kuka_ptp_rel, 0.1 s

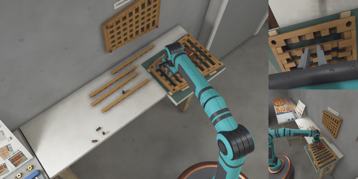R joints 23 12 92 0 75 74, 718 -279 41, 2 0 -100, 99 -13 2, 20. Camera 268 433 1419, 33 -32 -89, -70 -71 -1

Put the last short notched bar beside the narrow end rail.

PTP_REL {A1 -0.03, A2 0.14, A3 -0.01, A4 0.01, A5 0.14, A6 0.03}
GRIP(0.0)
